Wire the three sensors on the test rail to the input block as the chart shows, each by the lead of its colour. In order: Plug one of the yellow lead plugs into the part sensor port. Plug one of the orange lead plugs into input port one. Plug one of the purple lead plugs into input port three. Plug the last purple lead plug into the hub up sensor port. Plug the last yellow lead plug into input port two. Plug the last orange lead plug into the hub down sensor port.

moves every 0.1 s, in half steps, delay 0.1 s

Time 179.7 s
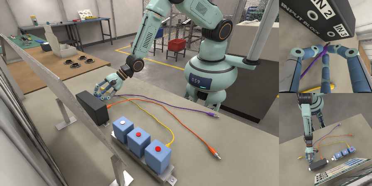C533 R446601395425556466438458567014t500485646i512507644m486509646e537492433

R500492500
Rm503498499
hold
hold
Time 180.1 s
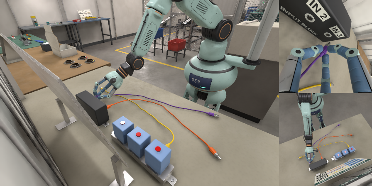C533 R446600395425556466438458567014t500485645i512507644m486509646e538492433

hold
hold
R503498503498494501500
R507494506498488501500
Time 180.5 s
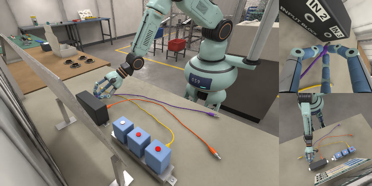C533 R447600395425556465438458566014t500485645i512507644m486509646e538491434

R513490512498478501500
R518488514498470501500
R519484516499464503500
R521486515499462503500
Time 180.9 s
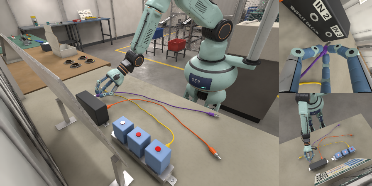C533 R450597397432555452428458555014t500485645i512507644m486509646e537489441

R514492509498466501500
R505498502498474501500
R497504493498484501500t500503499i499499500m503498498
R491508488t500502499
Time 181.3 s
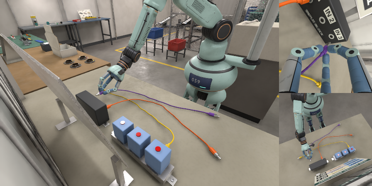C533 R452596398443553438418458539014t500485645i512507644m486509646e534490445

R489508489500498500500m502498499
R493506492500498500500
R497502497
hold
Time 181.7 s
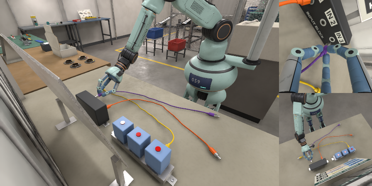C533 R450597396444553436417458537013t500485645i511506644m487510646e533492445

hold
R497502497
R493502494
R490502491502502499500
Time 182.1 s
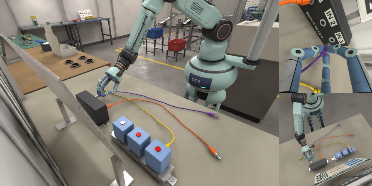C533 R450598395444553436417458537013t500485645i511506644m487510646e533492444

R489500489
R489500489
R492502490
R493500494
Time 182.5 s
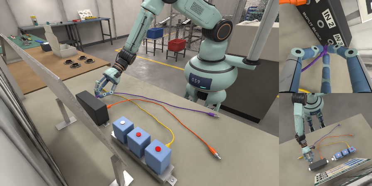C533 R447598393444554437417458537013t500485645i511506644m487510646e533493443

R496498495
hold
R499500498
hold
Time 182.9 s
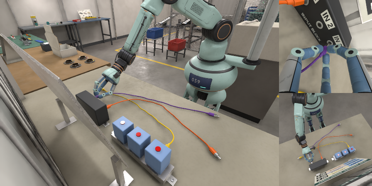C533 R447598393444554437417458538013t500485645i511506644m487509646e533494443

hold
R501500502
R503500503
R505498502
R504496499
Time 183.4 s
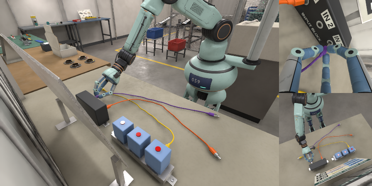C533 R448598393444554437418458538013t500485645i511506644m487509646e533493443

hold
R497500497
hold
R497500499
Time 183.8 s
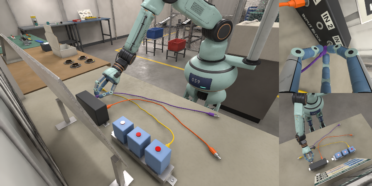C533 R448597393444554437418458538013t500485645i511506644m487509646e533493443

R499500498
hold
hold
hold
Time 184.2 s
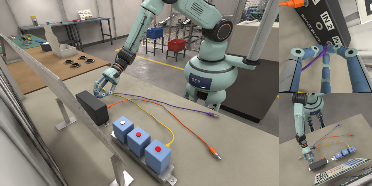C533 R447597392444554437418458538013t500486645i511506644m487509646e533493443

hold
Rt500500501m501498499
hold
Rt500501502i500500502m502498501
